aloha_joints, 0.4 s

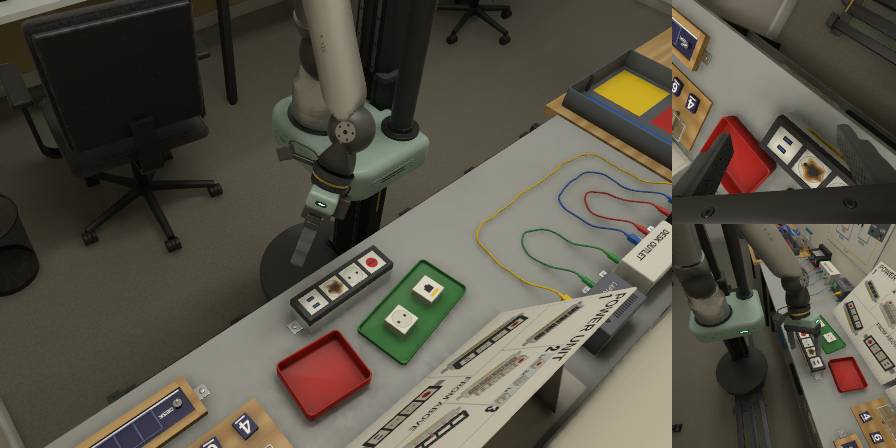R joints -18 17 42 132 -70 35 -11, 350 318 940, 48 8 -87, -68 -59 -43, 90. Torso joints 495. Camera 731 780 1690, -46 -47 -75, -76 65 6
[-0.313, 0.298, 0.734, 2.295, -1.218, 0.604, -0.200, 0.82, 0.495]

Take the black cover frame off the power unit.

[-0.438, 0.452, 0.804, 2.205, -1.237, 0.824, -0.746, 0.79, 0.495]
